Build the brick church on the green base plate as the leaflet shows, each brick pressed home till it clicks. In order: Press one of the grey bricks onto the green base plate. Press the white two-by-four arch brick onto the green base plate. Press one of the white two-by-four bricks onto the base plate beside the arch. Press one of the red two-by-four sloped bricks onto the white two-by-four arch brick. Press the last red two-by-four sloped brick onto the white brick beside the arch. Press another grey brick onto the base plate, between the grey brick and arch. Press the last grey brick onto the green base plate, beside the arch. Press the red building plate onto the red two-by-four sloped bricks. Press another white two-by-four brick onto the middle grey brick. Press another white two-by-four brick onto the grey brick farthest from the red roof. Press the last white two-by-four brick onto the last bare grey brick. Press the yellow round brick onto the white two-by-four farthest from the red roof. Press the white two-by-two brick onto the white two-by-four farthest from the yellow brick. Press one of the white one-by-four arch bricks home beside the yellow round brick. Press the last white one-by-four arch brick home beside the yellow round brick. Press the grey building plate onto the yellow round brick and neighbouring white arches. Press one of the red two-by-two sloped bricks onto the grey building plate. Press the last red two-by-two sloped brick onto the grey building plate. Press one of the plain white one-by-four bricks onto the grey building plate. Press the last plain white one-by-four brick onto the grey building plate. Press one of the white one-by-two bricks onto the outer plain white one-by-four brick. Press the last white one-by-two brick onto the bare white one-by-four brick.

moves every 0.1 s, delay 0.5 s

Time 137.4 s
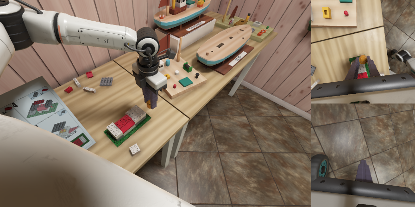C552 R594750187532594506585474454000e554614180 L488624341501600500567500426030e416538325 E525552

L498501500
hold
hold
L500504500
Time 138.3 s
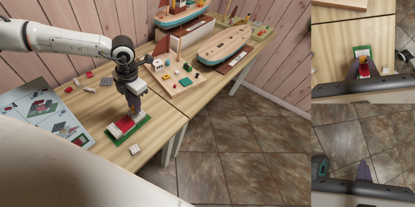C552 R594750187532594506585474454000e554614180 L476628339501600500572499431030e406539321 E525552

L500508500
L500509500
L500510500499500500500
L499509499499500500511
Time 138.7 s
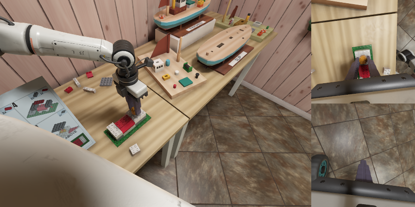C552 R595750187532594506585474454000e554614180 L476632339501600500572499431030e406541322 E525552

L499506499
L499503499
L499502499
hold
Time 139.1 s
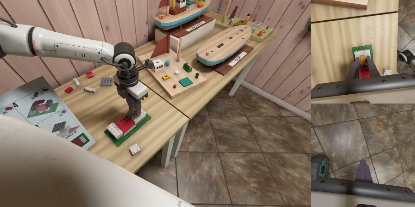C552 R595750187532594506585474454000e554614180 L476633339501600501572500431030e407541322 E525552

hold
hold
hold
hold
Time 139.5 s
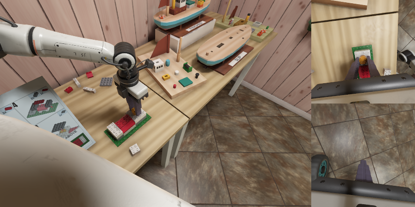C552 R594750187532594506585474454000e554614180 L476633339500600500572500431039e407541322 E525552

L500495500
L500489500
L500479498
L500472494500501500507
L501477478500504501500e496488498
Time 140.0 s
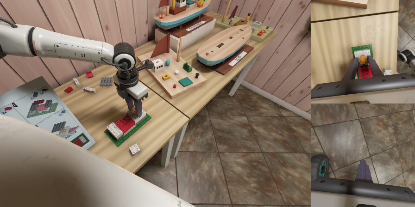C552 R594750187532594506585474454000e554614180 L476633339501600500572499431041e407541322 E525552

L502487463500507501500e497491498
L502495455500509500500
L502501453500509500500
L502511455499509501500
